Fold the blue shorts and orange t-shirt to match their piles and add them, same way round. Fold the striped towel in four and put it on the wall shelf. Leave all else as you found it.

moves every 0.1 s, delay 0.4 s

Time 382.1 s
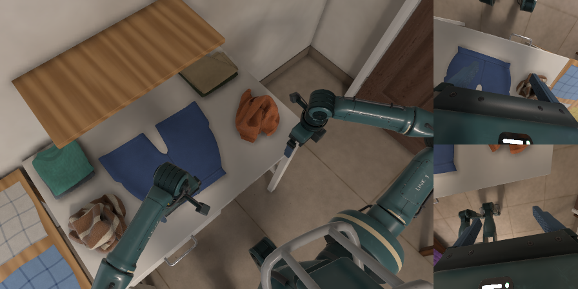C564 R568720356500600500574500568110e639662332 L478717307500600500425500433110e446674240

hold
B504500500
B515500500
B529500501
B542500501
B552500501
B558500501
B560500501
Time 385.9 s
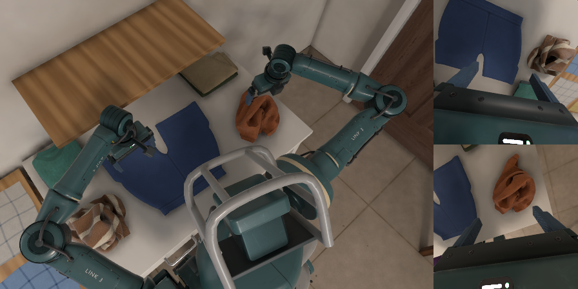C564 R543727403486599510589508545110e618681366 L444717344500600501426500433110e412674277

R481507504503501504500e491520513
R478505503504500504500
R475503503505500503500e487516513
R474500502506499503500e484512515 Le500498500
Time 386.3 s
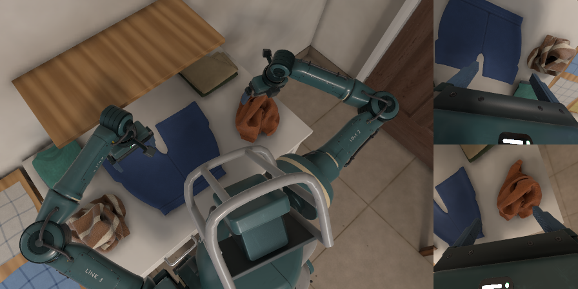C564 R538731406480597515590513541110e617692370 L444717344500600500426500433110e412674277

R473498502506498503500e483507514 Le501499500
R473495502507498502500e482505515
R474493501507498501500e482500514 Le501499500
R475492500508498501500e483497513
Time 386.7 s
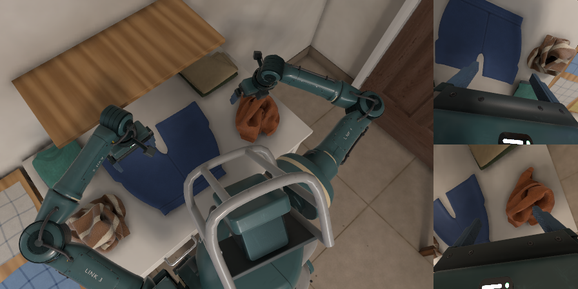C564 R528733407475595521589514543110e611699376 L444717344500600501426500433110e412673277

R477490500508497501500e483495511 Le500500500
R479490500508497501500e484493510
R481489501508498501500e485491508 Le499503500
R483489501508498500500e486490507
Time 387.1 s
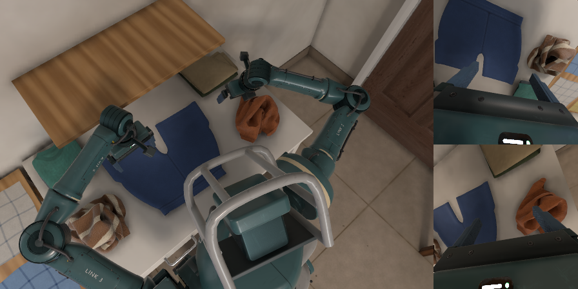C564 R516730408472591530588511547110e603699382 L444717344500600500426500433110e412673276

R486489501508499500500e488492506
R488490500507499500500e489492505
R490492500505499500500e493490503
R492493500504499500500
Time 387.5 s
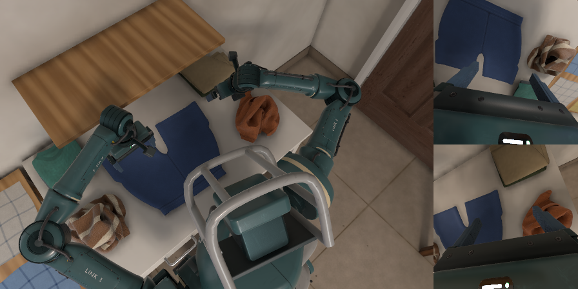C564 R508726408470587540586506551110e597696386 L444717344500600500426500433110e412674277

R495494500504499500500
R496496500
R498498500501500500500
hold
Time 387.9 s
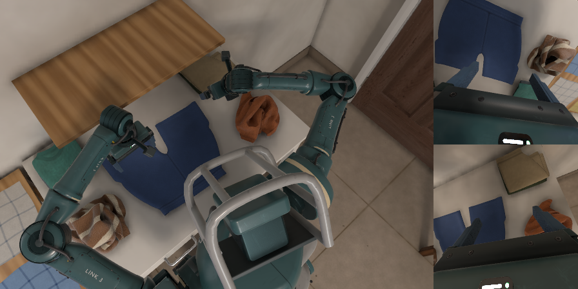C564 R503722408470583547585501553110e593692387 L444717344500600500426500433110e412674277

hold
hold
hold
hold
